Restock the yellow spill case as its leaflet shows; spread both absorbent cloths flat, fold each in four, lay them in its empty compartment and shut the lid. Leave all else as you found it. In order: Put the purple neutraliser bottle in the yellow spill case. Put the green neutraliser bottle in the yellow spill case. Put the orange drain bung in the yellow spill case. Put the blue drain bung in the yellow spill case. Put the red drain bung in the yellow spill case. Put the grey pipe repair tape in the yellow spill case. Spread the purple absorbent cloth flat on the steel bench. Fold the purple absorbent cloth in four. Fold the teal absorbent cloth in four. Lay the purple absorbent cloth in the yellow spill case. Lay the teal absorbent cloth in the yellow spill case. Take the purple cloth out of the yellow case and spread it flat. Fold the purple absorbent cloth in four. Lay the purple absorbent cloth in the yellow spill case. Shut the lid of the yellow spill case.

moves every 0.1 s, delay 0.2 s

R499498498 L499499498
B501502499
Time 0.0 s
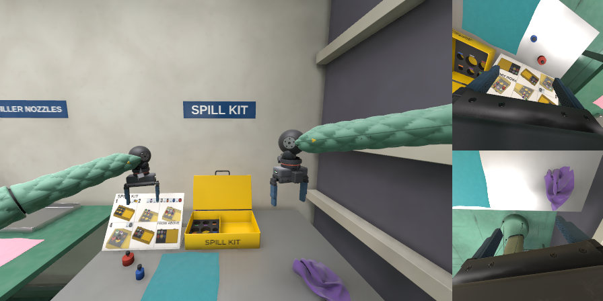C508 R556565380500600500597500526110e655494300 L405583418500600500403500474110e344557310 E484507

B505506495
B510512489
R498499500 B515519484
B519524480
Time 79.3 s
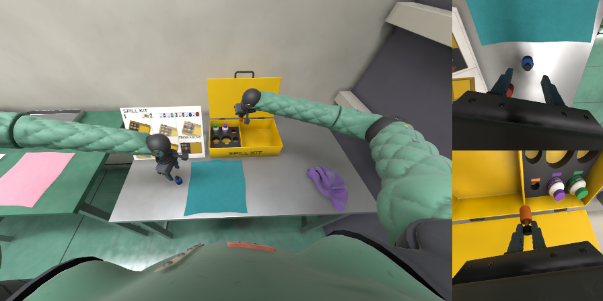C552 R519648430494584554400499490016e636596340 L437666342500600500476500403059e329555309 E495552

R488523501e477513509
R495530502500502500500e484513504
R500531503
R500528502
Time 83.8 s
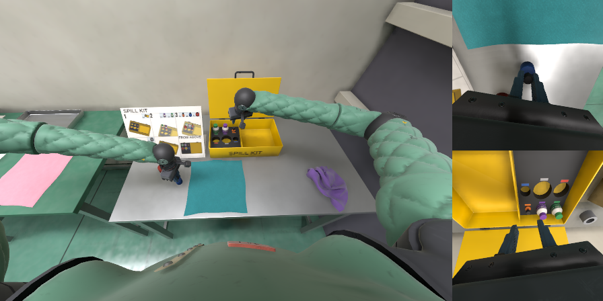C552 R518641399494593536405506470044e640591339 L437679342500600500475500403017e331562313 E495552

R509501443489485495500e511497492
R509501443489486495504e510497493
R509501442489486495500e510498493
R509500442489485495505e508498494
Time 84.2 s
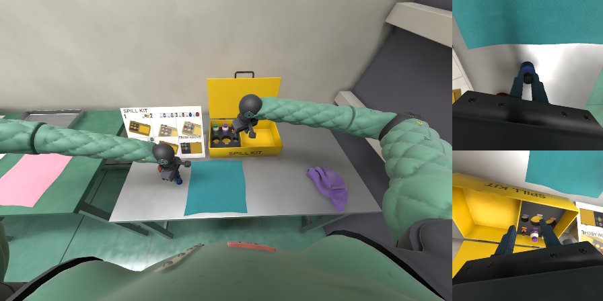C552 R521641375495598521414506450053e646588335 L437679343500600500475500403017e331562313 E495552

R509500442489485495500e506499495
R509500444490486496500e505500495
R508500451491488496500e503500497
R506501462492490497500
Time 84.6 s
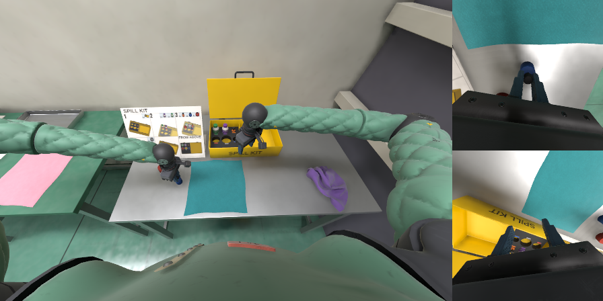C552 R525641352498600506427502432058e650587331 L437679343500600500475500403017e331562313 E495552

R503500478495494498500
R501500492498498499505
hold
hold
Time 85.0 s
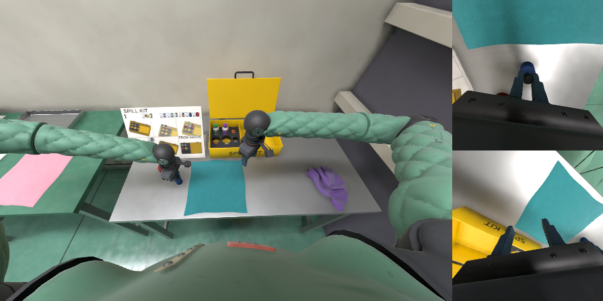C552 R526642345500600500432500427058e650587331 L437680343500600500475500403017e331562313 E495552

R500499499500500500497
hold
hold
hold
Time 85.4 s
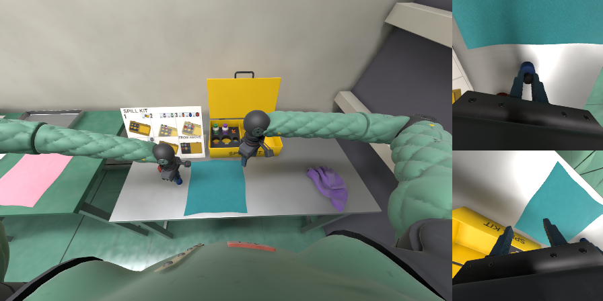C552 R525642345500600500432500427060e650587331 L437680343500600500475500403017e331562313 E495552

hold
R500499499
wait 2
R500499498 L501483499
L501465499
R500499499 L500452499
R500499499 L501446499e494472494
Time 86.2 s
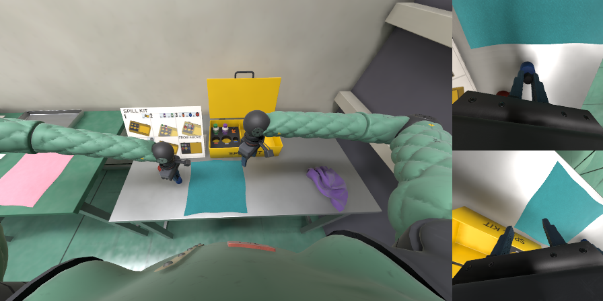C552 R525642344500600500432500427060e650588331 L437670343500600500475500403017e330559311 E495552

L506445504e500471500
L513449510e507473509
L525463522
L535479532
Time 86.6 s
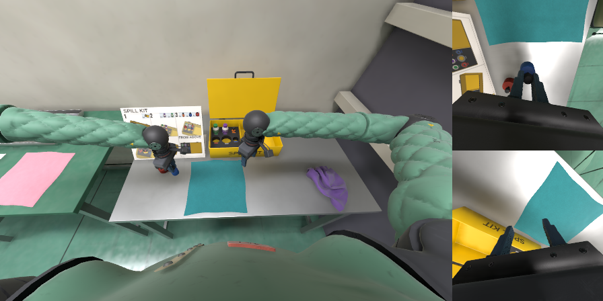C552 R525642345500600500432500427060e650588332 L439651345501600500475500403017e328547310 E495552

L542491537
L543496538e543499546
L543498537e543499543
L542498536
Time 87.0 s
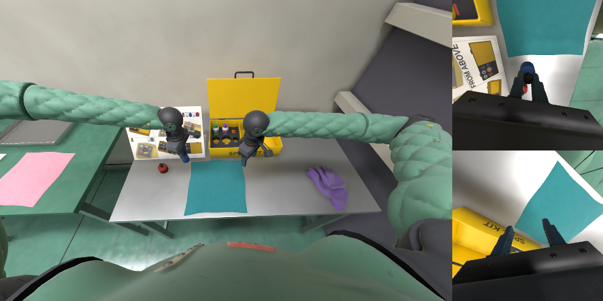C552 R525642345500600500432500427060e650588331 L455646359500600499475499403017e343544326 E495552

L542498536
L541499536
L542498537e545506532
L541499537e547506530
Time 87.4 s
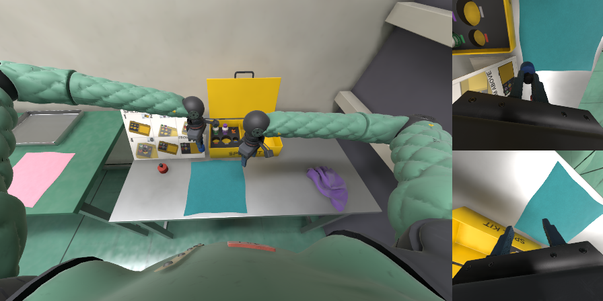C552 R525642344500600500432500427060e650588331 L476645377500600499475499403017e361545341 E495552

L542498538e548507528
L540499536e547510525
L540498536
L540498536
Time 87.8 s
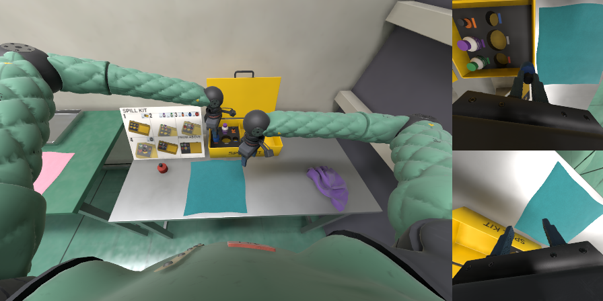C553 R525641344500600500432500427060e649587331 L492645391500600499475499403017e380546351 E495552

L539500535
L538503535
L530511527
L521520519
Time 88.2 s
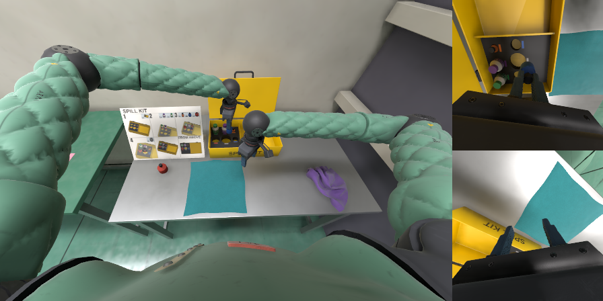C553 R525642344500600500432500427060e649588331 L509646406500600499475499403017e399550359 E495552

L511527510
L503531504e516524503
L499532500e513523502
L498528499e511522501
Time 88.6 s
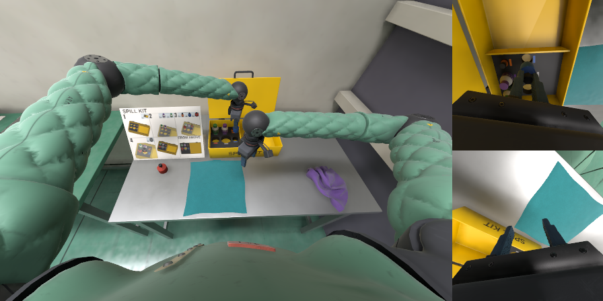C553 R524642344500600500432500427060e648587331 L516657412500600500475500403017e407557361 E495552

L499516499e510516501
L499505498
hold
hold
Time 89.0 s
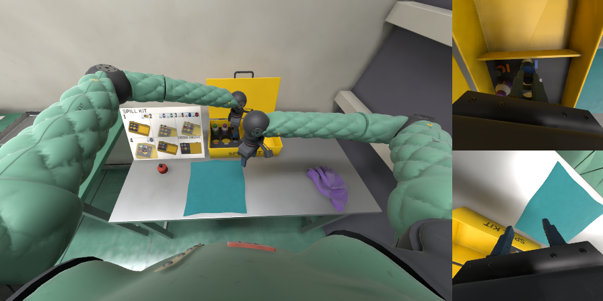C553 R525642344500600500432500427060e649588331 L516666412500600500475500403017e409562361 E495552

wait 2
L499498499
hold
L499497499
hold
L499498498
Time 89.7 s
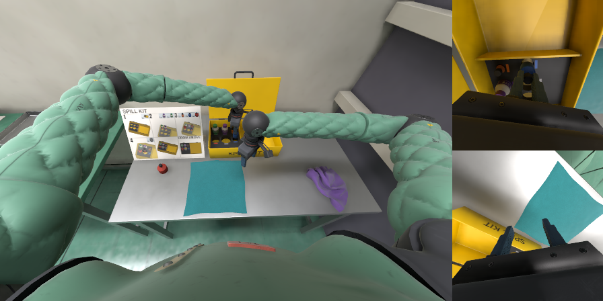C553 R525642344500600500432500427060e649588331 L515666412500600500475500403017e409562361 E495552

hold
L499501498
L499506498
L498509498
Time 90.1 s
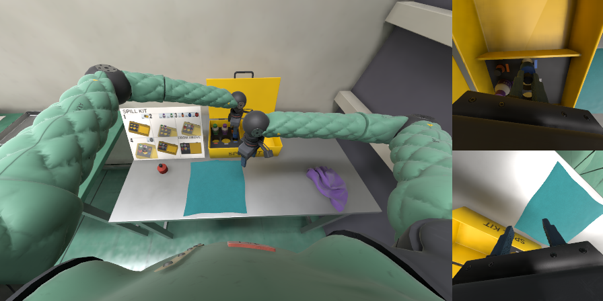C553 R525642344500600500432500427060e649588331 L515665412500600500475500403017e409562361 E495552

L498509498
L499508499
L500507499
L499508499
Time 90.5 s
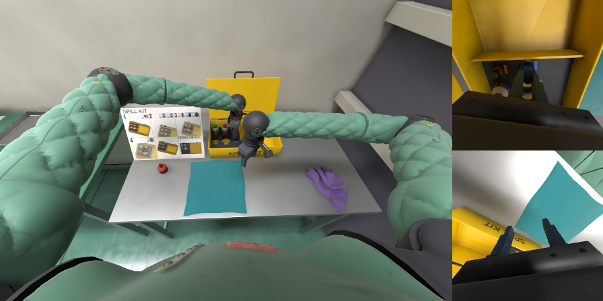C553 R525642344500600500432500427060e649588331 L515670411500600500475500403017e409565361 E495552

L499510499
L499513498
L499514498
L499511498
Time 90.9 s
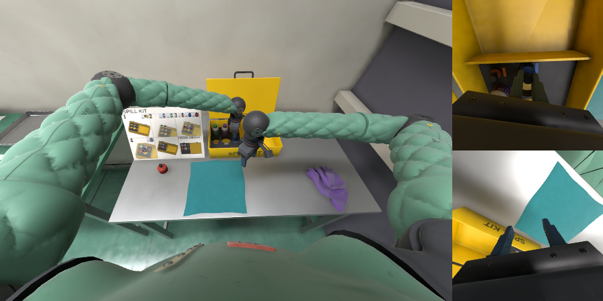C553 R525642344500600500432500427060e649588331 L515675411500600500475500403017e410568361 E495552

hold
L500500498
hold
hold
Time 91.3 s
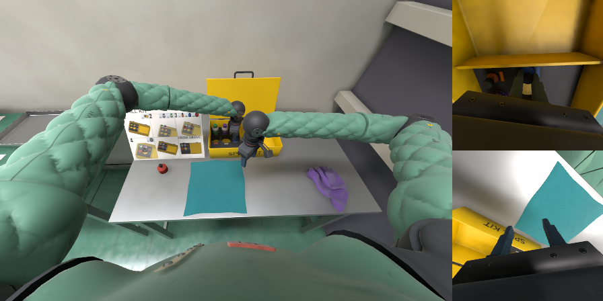C553 R525642344500600500432500427060e649588331 L515678411500600500475500403017e411570360 E495552

L502489497
L504480496
L504479496498500496500
L502486496496500491500
L500492496495500486500
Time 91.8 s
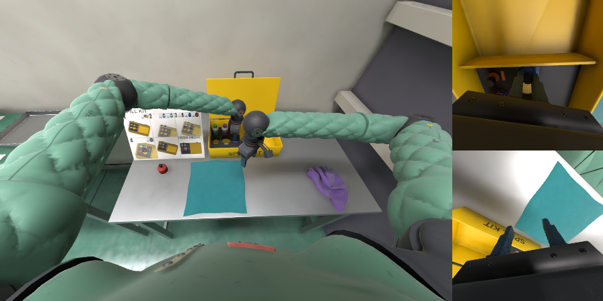C553 R525642344500600500432500427060e649588330 L516674411500600500475501403017e410567360 E495552

L499495496494500483500
L498496496493500482500
L498496496493500482500
L498495495493500482500
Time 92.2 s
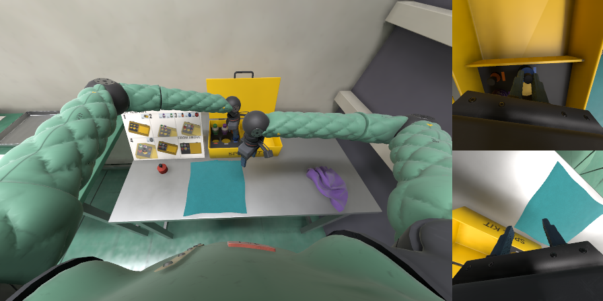C553 R524642344500600500432500427060e649588331 L517672410520598494475499403017e399575356 E495552

L498495495493500483500
L498495496494501485500
L498496497496501488500
L499498498497500493500
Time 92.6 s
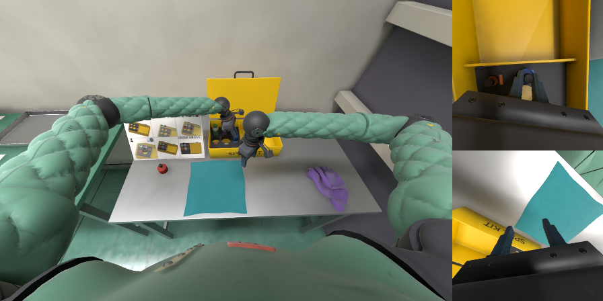C553 R525642344500600500432500427060e649588330 L516671410543589486475497403018e389586351 E495552

Le504506500
hold
hold
hold
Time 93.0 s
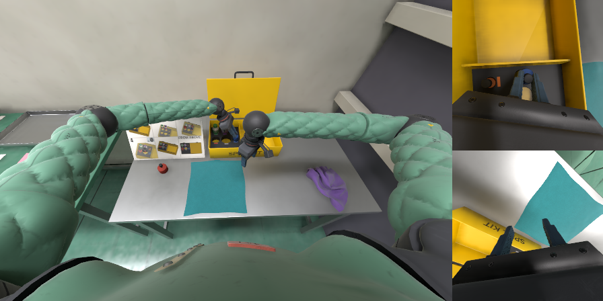C553 R525642344500600500432500427060e649588331 L516670410551584483474496404017e388588350 E495552

hold
L498497500503500501500
L499497501506500502500
L500497502507500503500
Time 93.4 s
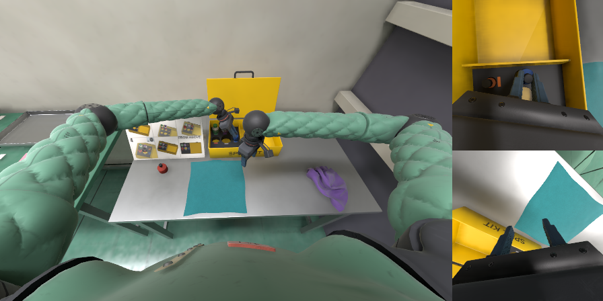C553 R525642344500600500432500427060e649587331 L516670410550585485474498403017e387587350 E495552

L500498503506500502500
L499498501504500501500
hold
L499498499
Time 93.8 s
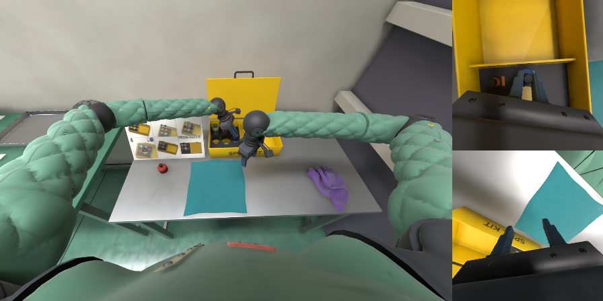C553 R525642344500600500432500427060e649587331 L516670411548587491474504404017e387585350 E495552

hold
L500499499
L500503499
L500508499
L500509499
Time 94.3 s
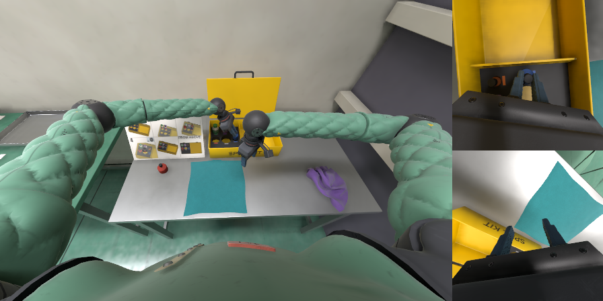C553 R525642344500600500432500427060e649587331 L516670411548587491474505404017e388585350 E495552

L500508499
L500507499
L500507499
L500510499
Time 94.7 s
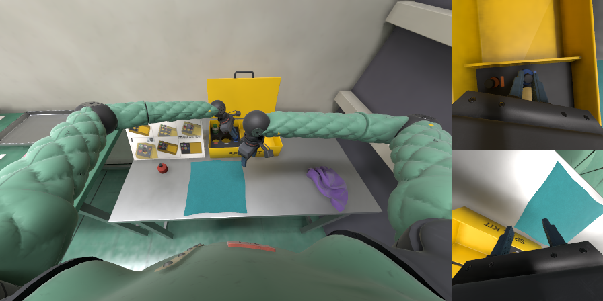C553 R525642344500600500432500427060e649587331 L516675411547588491474504404017e389587350 E495552

L500511499
L500508499
L499505498
hold
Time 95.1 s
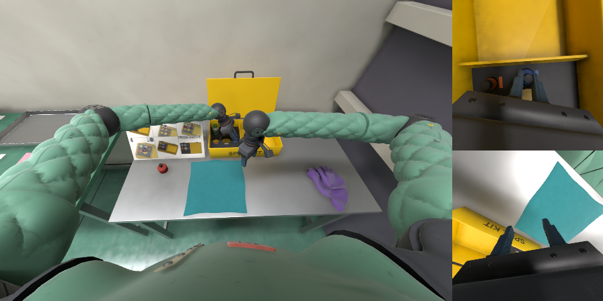C552 R525642344500600500432500427060e649588331 L517678412548587491474505404017e389590350 E495552

hold
L499495498
L499485498
L499477498
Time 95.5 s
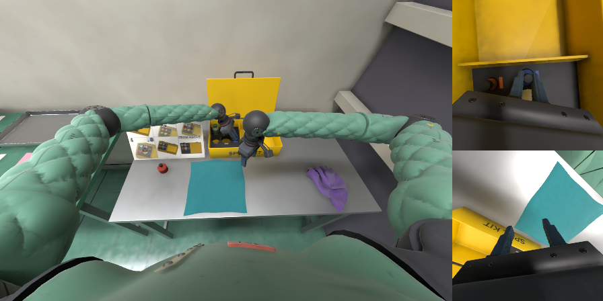C552 R525642344500600500432500427060e649588331 L516677412548587491474505404017e389589350 E495552

L498476497
L498484497
hold
hold
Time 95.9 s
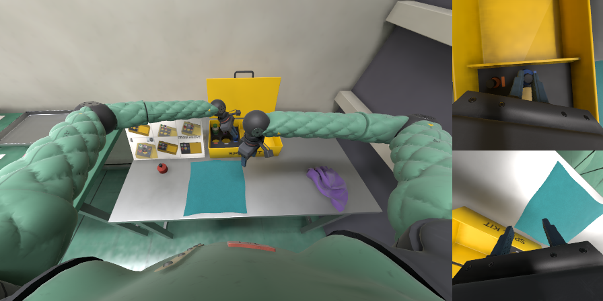C553 R525642344500600500432500427060e649587330 L516670411548588491474505404017e387585350 E495552

hold
hold
L500503499
L501508499
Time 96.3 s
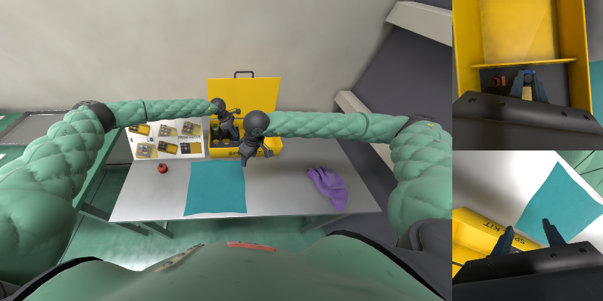C553 R525642344500600500432500427060e649587331 L516670411548587491474504404017e387585350 E495552

L501509499
L500507499
L500507499
L500508499e510508502
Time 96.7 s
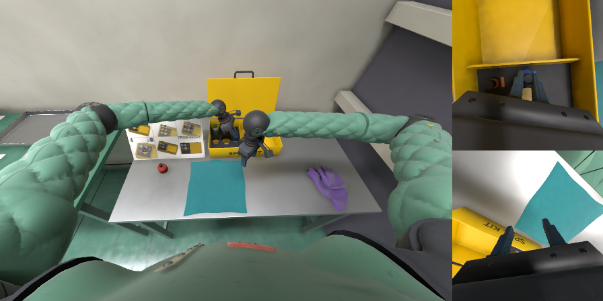C553 R525642344500600500432500427060e649587331 L517673411547588491474504404017e389587350 E495552

L500511499
L500512499
L500508499
hold
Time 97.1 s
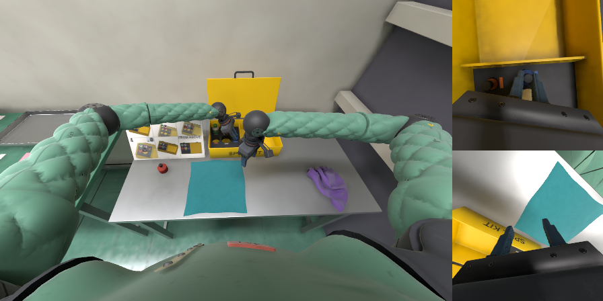C553 R525642344500600500432500427060e649587331 L517678411547588491474504404017e390589350 E495552

L499504498
hold
L499503498
L499496498
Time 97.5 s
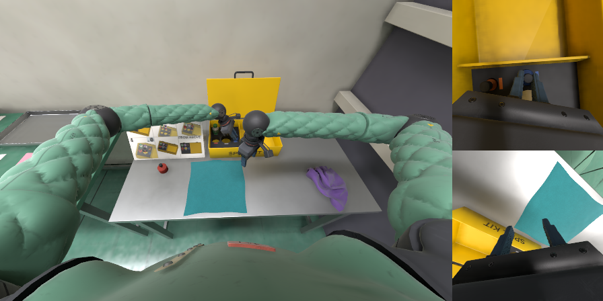C552 R525642345500600500432500427060e649588331 L517678412548587491474505404017e390590351 E495552

L499488498
L500480499
L500479498
L499486498501500497500
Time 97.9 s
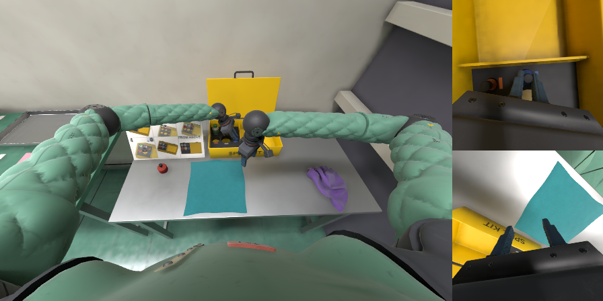C553 R525642344500600500432500427060e649587330 L517675411548587491474505404017e389587350 E495552

L498492498501500494500
L498497498501500495500
L499498499
hold
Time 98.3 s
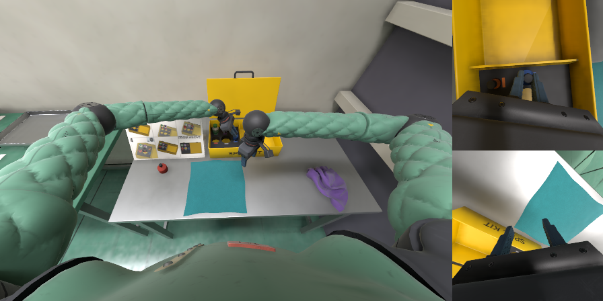C553 R525642344500600500432500427060e649587331 L517671411552585492474507404017e386588349 E495552

hold
hold
hold
hold
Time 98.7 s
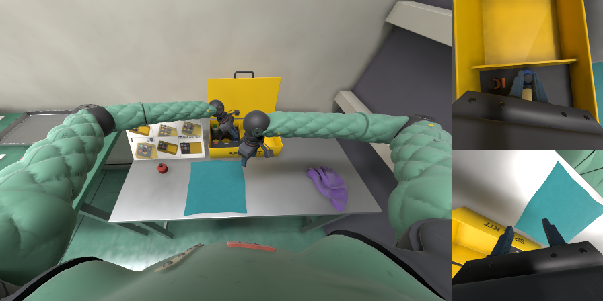C553 R525642344500600500432500427060e649587331 L517671411552585492474507404017e386588349 E495552

L499499498
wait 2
L499495499499500501500
L499493499498500502500
L499492500496500504500
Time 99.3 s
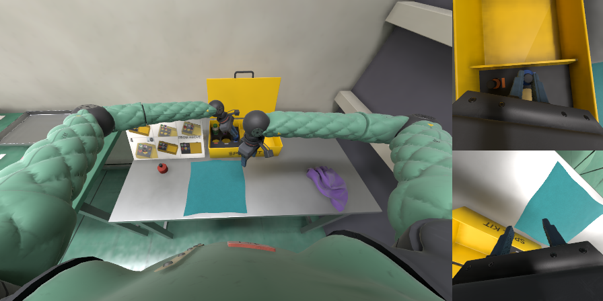C553 R525642344500600500432500427060e649587331 L517671411552585492474506404017e386587349 E495552

L499494500494500505500
L499495500496500504500
hold
hold
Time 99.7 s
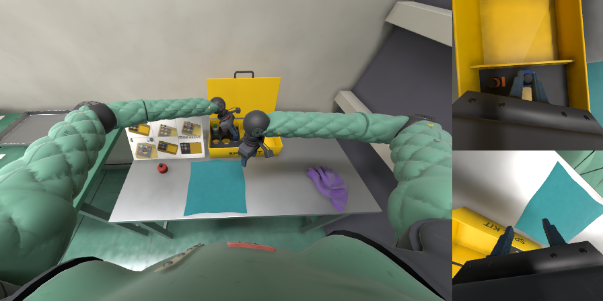C553 R525642344500600500432500427060e649587331 L517669411547587487474499403017e389585351 E495552

hold
L499502499
L499506499
L500508499
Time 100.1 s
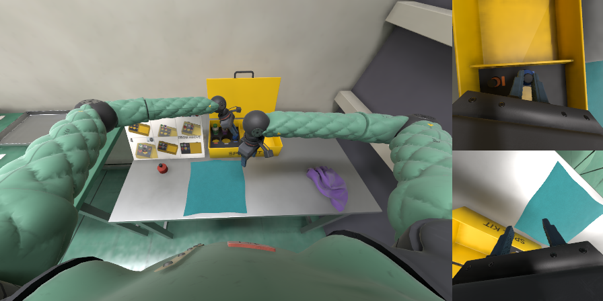C553 R525642344500600500432500427060e649588331 L516669411547588487474499403017e389585351 E495552

L500507499500500500500
L499509499
L499512498
L499513498
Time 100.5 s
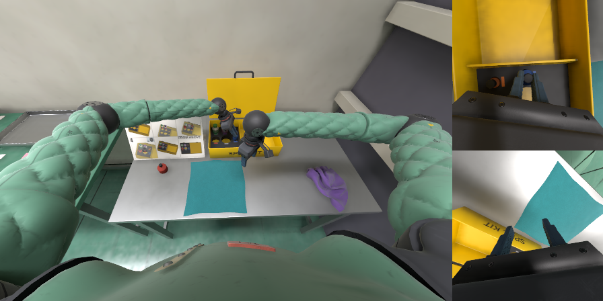C553 R525642344500600500432500427060e649587331 L517673412547587487474499403017e390587351 E495552

L499512498
L499508498
hold
hold
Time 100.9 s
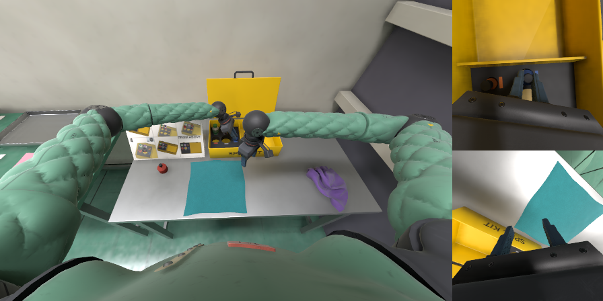C553 R525642344500600500432500427060e649587331 L517678411547587487474499403017e391590350 E495552

L499501498499500501515
L499501498499500501511
hold
L499499499
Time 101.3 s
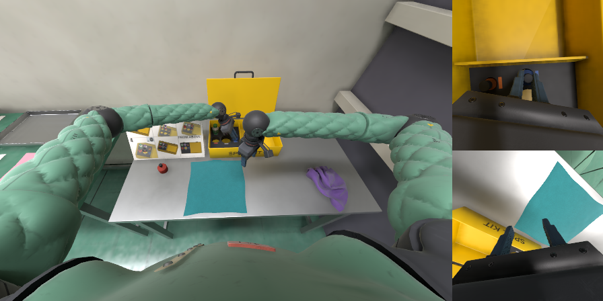C553 R525642344500600500432500427060e649588331 L517678412547587486474498403025e391590351 E495552

L499490499e505497503
L499475499e502490504
L499458499e497481504
L498449496e495477504
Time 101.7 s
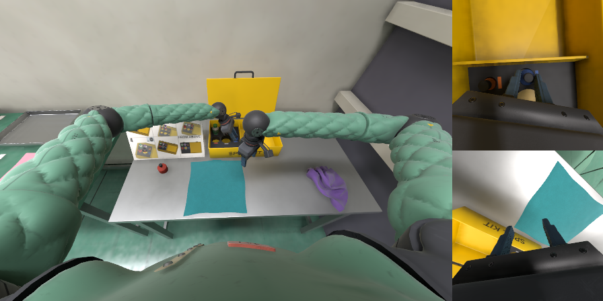C553 R525642344500600500432500427060e649587331 L516674411546588486475498403028e390587351 E495552

L489451490501500501503e486475500
L475464479501500503500
L463478469501500505506
L457490464501500506500
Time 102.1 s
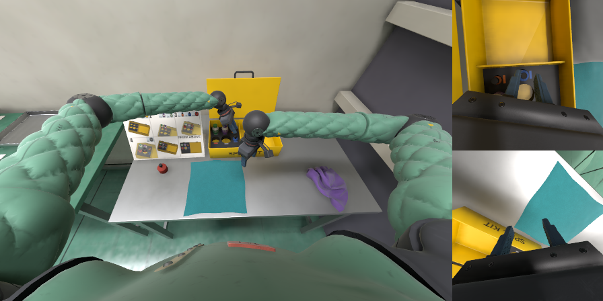C553 R525642344500600500432500427060e649588331 L511656407544589487475499403031e381575350 E495552

L456497463501501506500
L457500463501501506500
L457500463501500506505e467489480
L454500462501500506500e467489478
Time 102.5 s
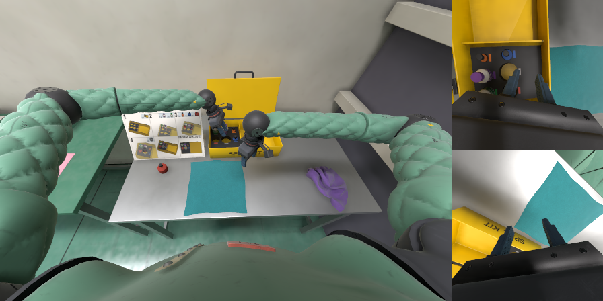C553 R525642344500600500432500427060e650588331 L494654393537592490474499403034e365569342 E495552

L454500464501500506504e467490476
L451500466501500506500e468492474
L450499469501500507503e469492473
L449500472501500507500e470492472
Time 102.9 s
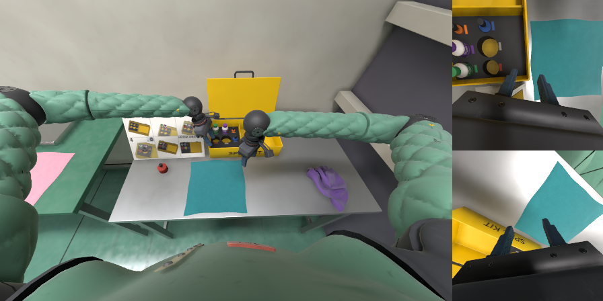C553 R525642344500600500432500427060e650587331 L477654380530595492475500403043e349563331 E495552

L447500475502500507504e470490470
L445500478502500508500
L445499482501500508503
L445500485501500508500
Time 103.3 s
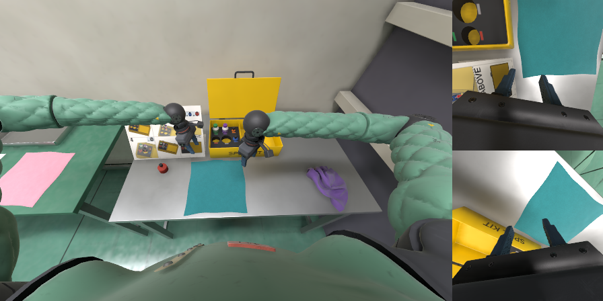C552 R525642345500600500432500427060e650588331 L452654369519598495475500403050e335558317 E495552

L444500488502500508504e478493469
L442499489502500508500e479492468
L444503490502500508503e481496469
L448511491502500508500e485500474
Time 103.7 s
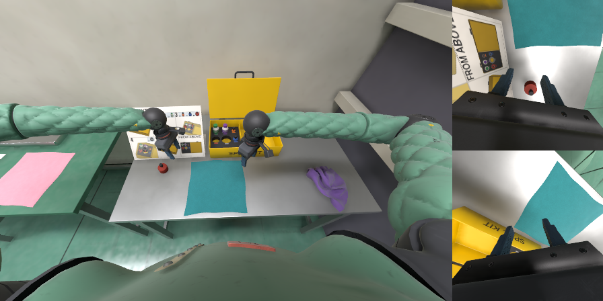C552 R525642345500600500432500427060e650588331 L431655364509600498475500403057e323555302 E495552

L460519493501500506500
L480527496
L496524499
L502511500
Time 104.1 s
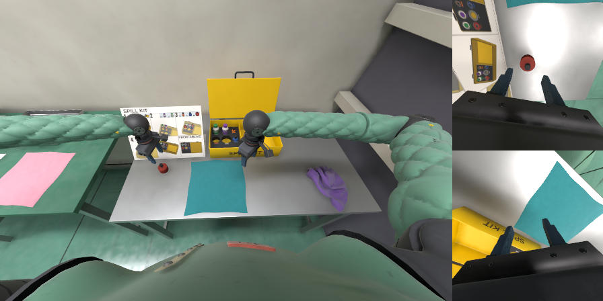C552 R525642345500600500432500427060e651588332 L411663362501600500475500403060e318557293 E495552

hold
hold
hold
hold
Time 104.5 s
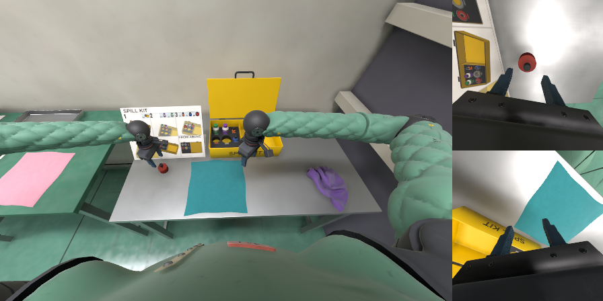C552 R525642345500600500432500427060e650588331 L411666362500600500475500403060e319558293 E495552

hold
L502499501
hold
hold
